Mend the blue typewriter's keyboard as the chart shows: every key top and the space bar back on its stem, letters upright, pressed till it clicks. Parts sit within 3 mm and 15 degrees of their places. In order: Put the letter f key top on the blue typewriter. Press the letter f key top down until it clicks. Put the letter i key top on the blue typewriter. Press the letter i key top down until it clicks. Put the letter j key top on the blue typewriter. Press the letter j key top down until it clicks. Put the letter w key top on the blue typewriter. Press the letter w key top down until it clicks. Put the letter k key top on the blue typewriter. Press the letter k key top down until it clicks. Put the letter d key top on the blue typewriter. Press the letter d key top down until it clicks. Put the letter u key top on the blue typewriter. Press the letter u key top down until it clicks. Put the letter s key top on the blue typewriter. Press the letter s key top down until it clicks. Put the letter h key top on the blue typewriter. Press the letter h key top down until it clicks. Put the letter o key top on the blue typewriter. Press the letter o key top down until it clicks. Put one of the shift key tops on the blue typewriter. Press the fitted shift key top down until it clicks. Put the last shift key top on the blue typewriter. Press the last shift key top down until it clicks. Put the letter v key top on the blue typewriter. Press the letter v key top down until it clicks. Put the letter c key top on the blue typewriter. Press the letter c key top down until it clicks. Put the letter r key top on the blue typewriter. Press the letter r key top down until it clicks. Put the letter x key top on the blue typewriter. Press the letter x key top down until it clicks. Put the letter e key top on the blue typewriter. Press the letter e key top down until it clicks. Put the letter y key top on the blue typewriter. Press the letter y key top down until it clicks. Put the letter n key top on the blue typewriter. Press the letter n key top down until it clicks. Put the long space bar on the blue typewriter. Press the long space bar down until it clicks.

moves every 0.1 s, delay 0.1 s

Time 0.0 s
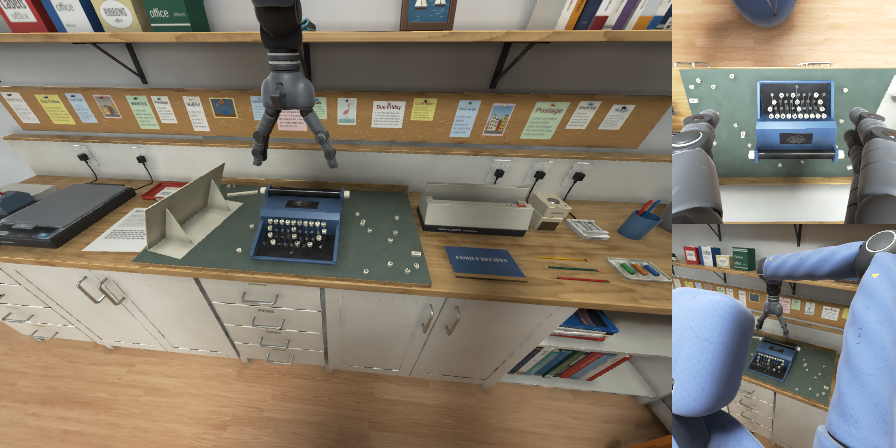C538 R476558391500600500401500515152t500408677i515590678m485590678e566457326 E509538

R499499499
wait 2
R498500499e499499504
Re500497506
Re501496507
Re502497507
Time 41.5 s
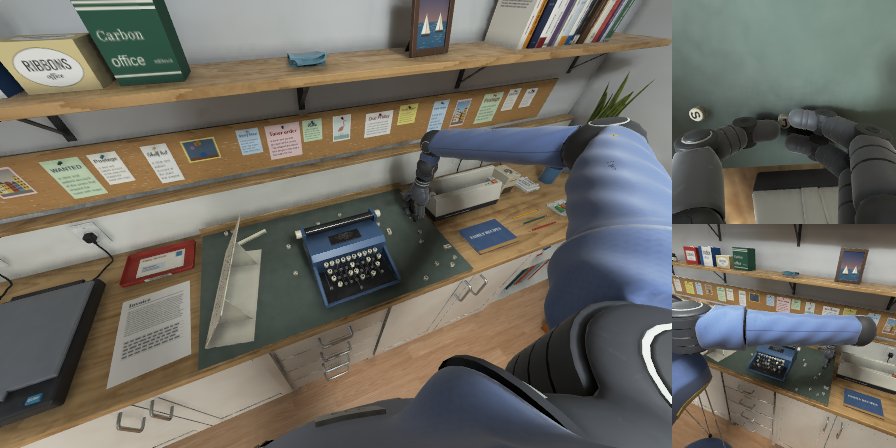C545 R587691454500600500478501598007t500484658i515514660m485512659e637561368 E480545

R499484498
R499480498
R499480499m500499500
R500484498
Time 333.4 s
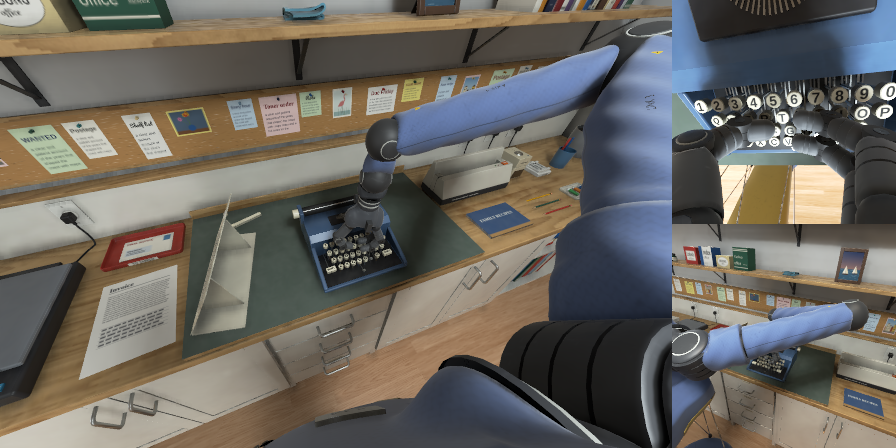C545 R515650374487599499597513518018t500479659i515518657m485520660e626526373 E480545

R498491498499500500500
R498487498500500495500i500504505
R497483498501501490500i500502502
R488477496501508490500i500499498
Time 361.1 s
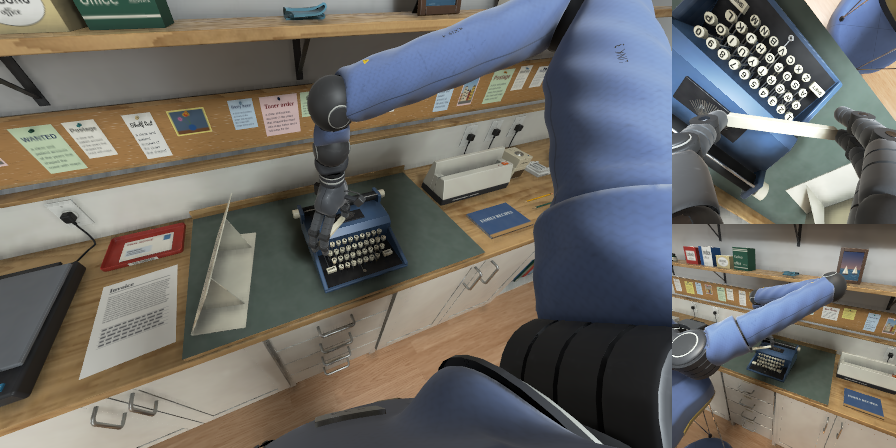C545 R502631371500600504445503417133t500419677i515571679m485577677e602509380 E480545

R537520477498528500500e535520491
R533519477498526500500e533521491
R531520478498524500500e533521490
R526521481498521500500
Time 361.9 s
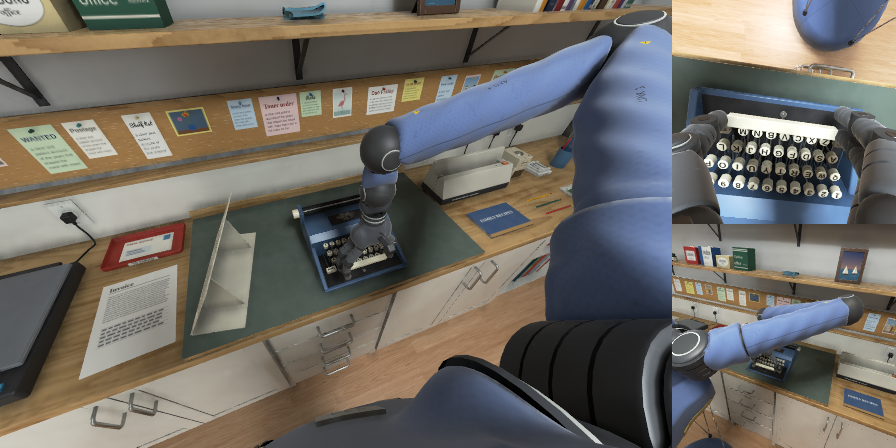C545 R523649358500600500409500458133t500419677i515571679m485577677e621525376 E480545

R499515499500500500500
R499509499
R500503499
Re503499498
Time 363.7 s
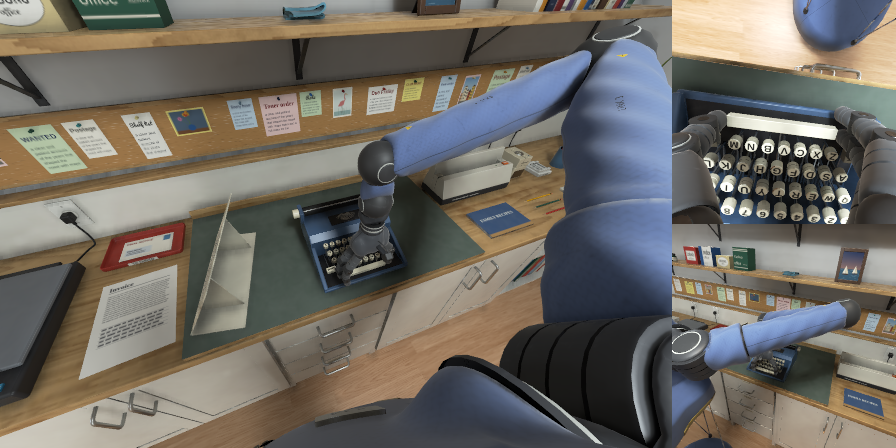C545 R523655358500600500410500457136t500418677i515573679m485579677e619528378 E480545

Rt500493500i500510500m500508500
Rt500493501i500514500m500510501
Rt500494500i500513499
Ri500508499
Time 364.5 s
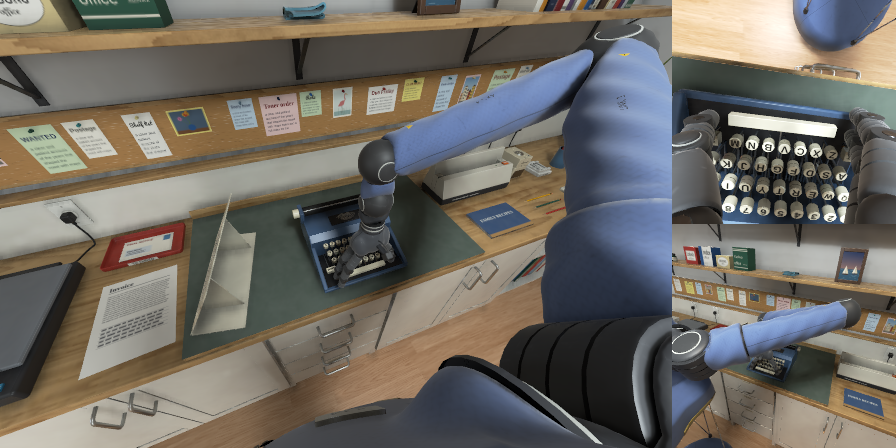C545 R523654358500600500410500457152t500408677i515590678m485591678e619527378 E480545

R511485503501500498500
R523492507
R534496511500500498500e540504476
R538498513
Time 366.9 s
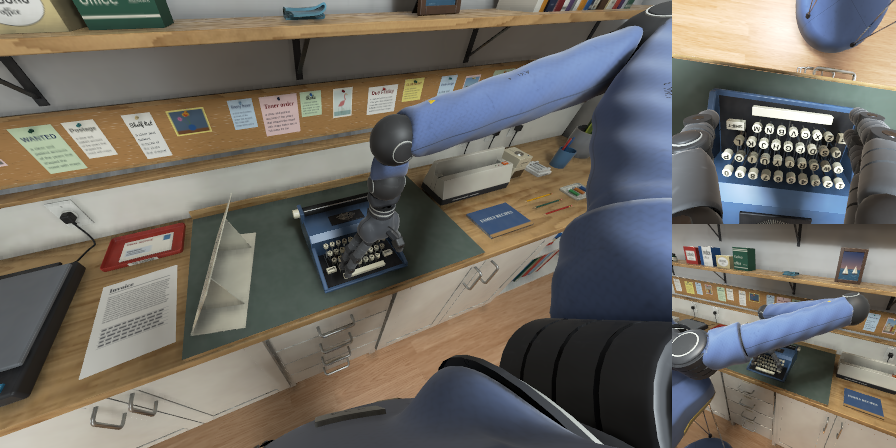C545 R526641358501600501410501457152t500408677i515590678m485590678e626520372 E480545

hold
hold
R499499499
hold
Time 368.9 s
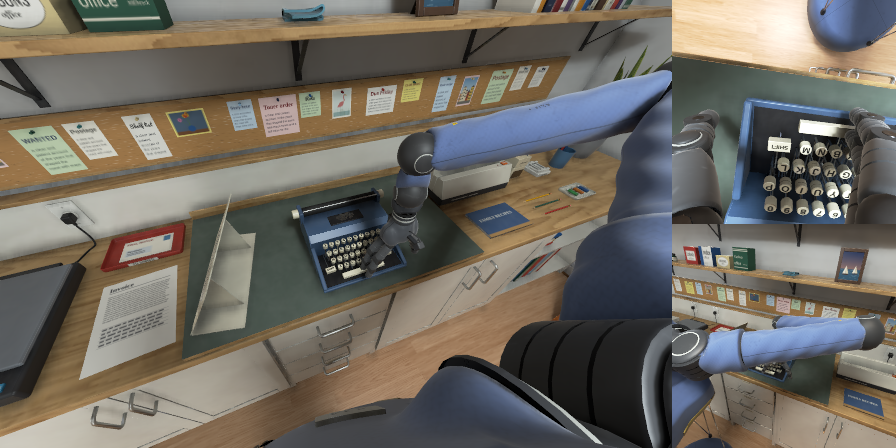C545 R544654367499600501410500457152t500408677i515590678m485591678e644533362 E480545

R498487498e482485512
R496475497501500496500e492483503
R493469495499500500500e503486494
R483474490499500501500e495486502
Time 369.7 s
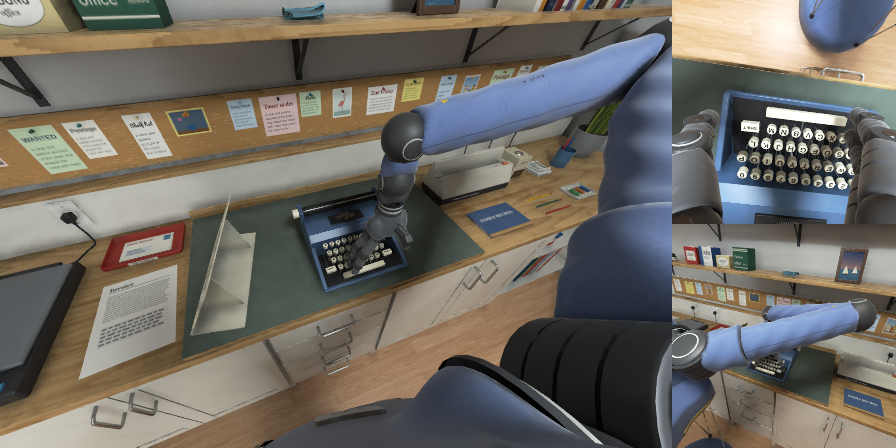C545 R529641359501600501410501457152t500408677i515590678m485590678e628520371 E480545

R479497489
R491498493
R497498497
hold
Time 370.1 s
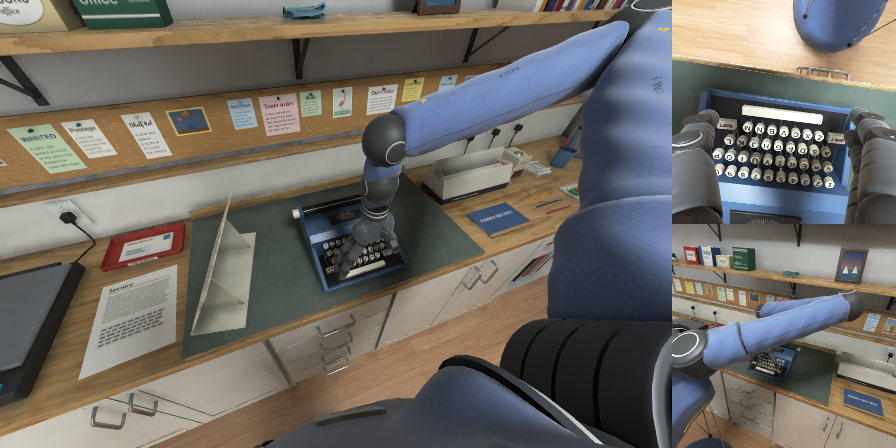C545 R523641356501600501410501457152t500408677i515590678m485590678e621519374 E480545

hold
hold
hold
R499499499
hold
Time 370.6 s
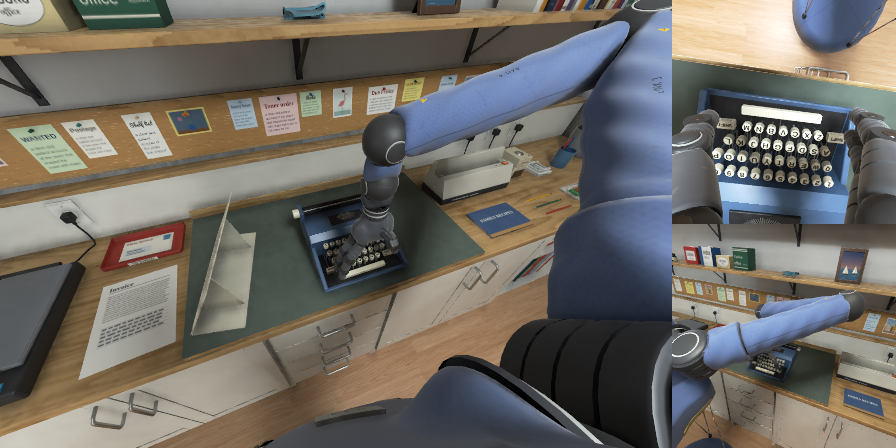C545 R523641357500600500410501457152t500408677i515590678m485590678e621519374 E480545

hold
R499485500
R498471502
R497457505e511478486
R495452507e510472484
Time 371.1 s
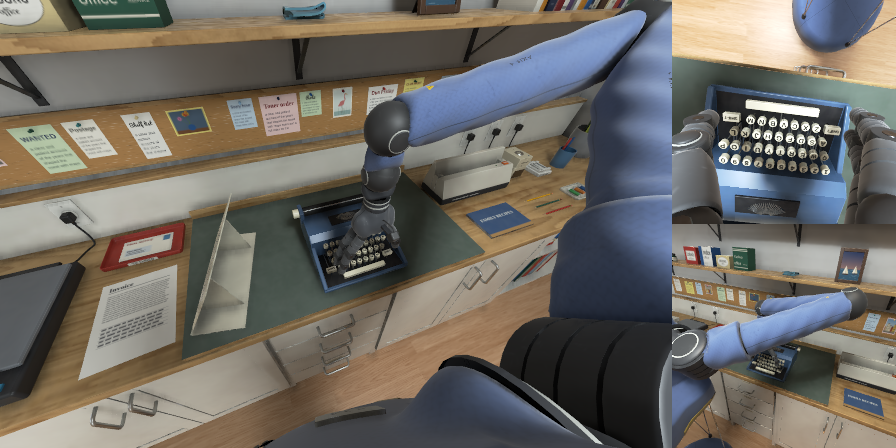C545 R523634357500600500410500457152t500408677i515590678m485590678e623516372 E480545

R494454510e506463482
R495463510e503467484
R496472508e503480489
R497481505e504492494
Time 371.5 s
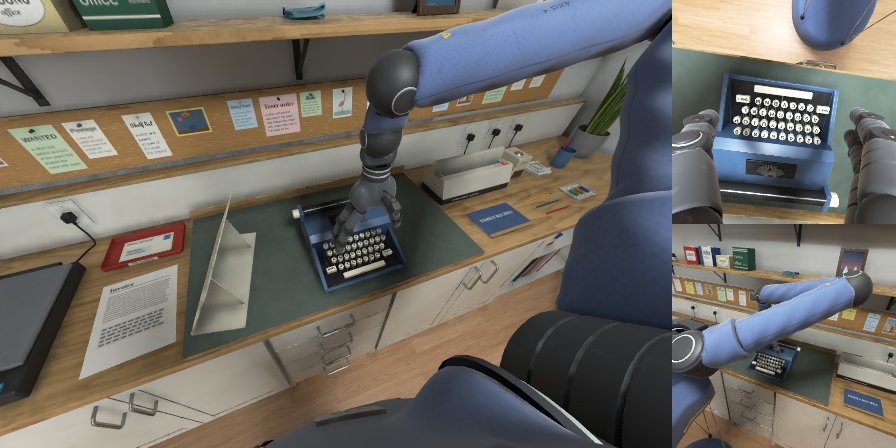C545 R521615363500600501410500457152t500408677i515590678m485590678e624500365 E480545

R498490502e504498497
R499496500e504501499
R499499499500500500500e504503499
hold
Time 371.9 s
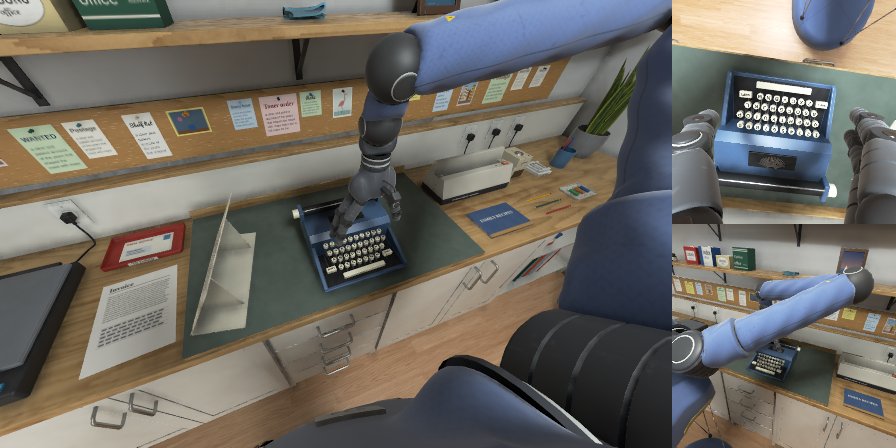C545 R521613363500600500410500457152t500408677i515590678m485590678e624499364 E480545

hold
hold
hold
hold
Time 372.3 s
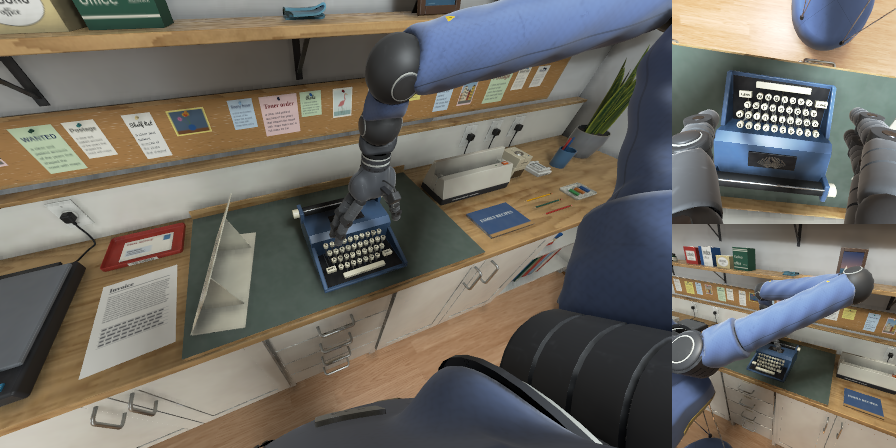C545 R521613363500600500410500457152t500408677i515590678m485590678e624499364 E480545

hold
hold
hold
hold
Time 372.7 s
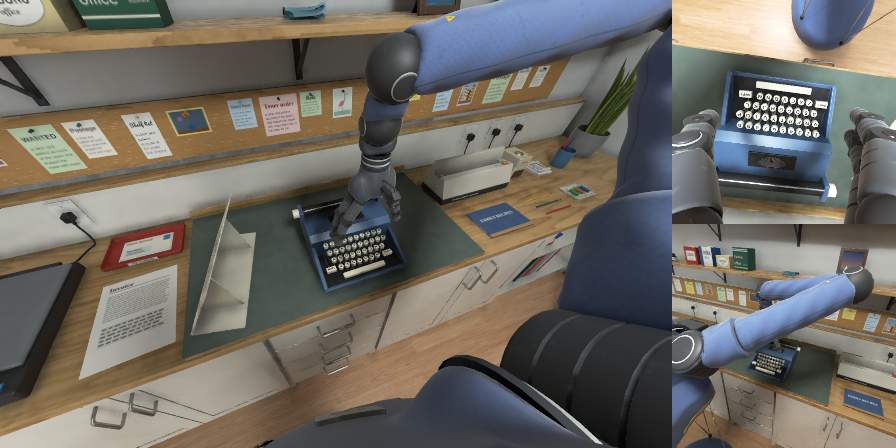C545 R521613363500600500410500457152t500408677i515590678m485590678e624499364 E480545

done
